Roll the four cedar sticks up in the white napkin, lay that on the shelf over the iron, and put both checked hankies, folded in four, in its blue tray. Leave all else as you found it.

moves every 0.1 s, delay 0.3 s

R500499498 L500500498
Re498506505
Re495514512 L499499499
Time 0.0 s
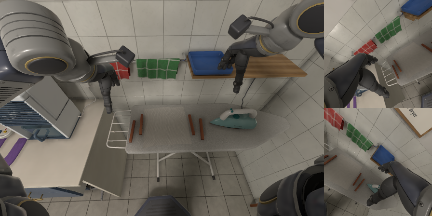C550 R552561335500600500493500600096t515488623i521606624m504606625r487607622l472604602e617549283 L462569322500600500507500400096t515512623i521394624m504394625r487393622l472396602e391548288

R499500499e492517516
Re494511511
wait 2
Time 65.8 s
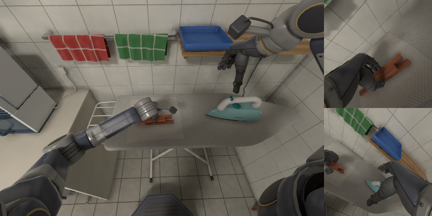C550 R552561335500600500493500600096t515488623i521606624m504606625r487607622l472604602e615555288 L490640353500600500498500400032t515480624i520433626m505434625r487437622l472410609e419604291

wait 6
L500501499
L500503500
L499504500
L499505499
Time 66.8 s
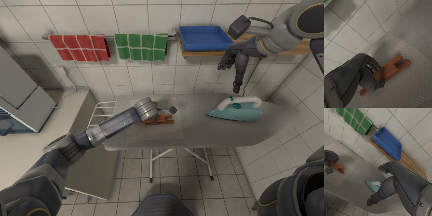C550 R552561335500600500493500600096t515488623i521606624m504606625r487607622l472604602e615555288 L490640353500600500498500400032t515480624i520433625m505434625r487437622l472410609e419604291

L499505499
L499504500
L499504500t499485497
L500503500
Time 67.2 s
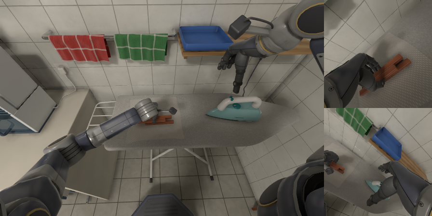C550 R552561335500600500493500600096t515488623i521606624m504606625r487607622l472604602e615555288 L490642353500600500498500400032t515480624i520433625m505434625r487437622l472410609e420604291

hold
L499502499
hold
Lm499504499
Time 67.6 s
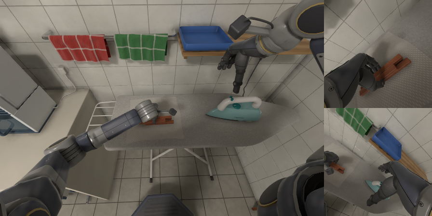C550 R552561335500600500493500600096t515488623i521606624m504606625r487607622l472604602e615555288 L490643353500600500498500400031t515480624i520433625m505435625r487437622l472410609e420605290

hold
Lm500504499
Lt500487498i500506499
Lt500494499i500503499m500502499r500501500
Lt500501500i500499500m500499500r500499500
Lt500502500i500498500m500498500r500498500l500498499
Lt500502500i500497500m500497500r500497500l500497499
Lt500503500i500496500m500496500r500496500
Lt500505500i500492500m500490500r500491500l500494498
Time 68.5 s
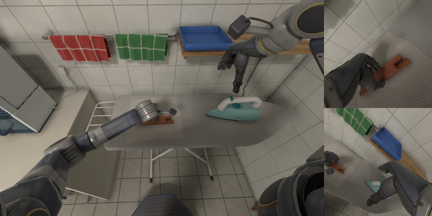C550 R552561335500600500493500600096t515488623i521606624m504606625r487607622l472604602e615555288 L490643354500600500498500400033t515482624i520433625m504434625r487436622l472410609e420605290

Lt500503500r500489500l500498499
Lt500499500l500501500
Ll500503501
hold
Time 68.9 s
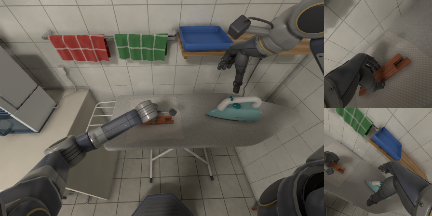C550 R552561335500600500493500600096t515488623i521606624m504606625r487607622l472604602e615555288 L490644353500600500498500400042t515485624i520428625m504429625r487431622l472407608e420605290

Lt500499500l500503500
Ll500506500
Ll500508500
Ll499502499
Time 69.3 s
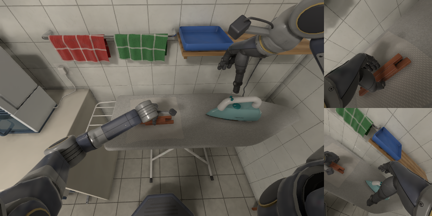C550 R552561335500600500493500600096t515488623i521606624m504606625r487607622l472604602e615555288 L490644353500600500498500400047t515484624i520423625m504423625r487423622l473411609e420605290

Rt500501501i500499501m500498500r500498500l500499501 Ll499501499
R495508499t500510501i500490501m500490500r500490500l500493504e503499496 L500494499
R490519498500499500500t500512501i500487501m500488500r500488500l500492504e506493489 L499487499
R487525498t500515501i500487500m500488500r500488500l501492504e507492488 L499484499
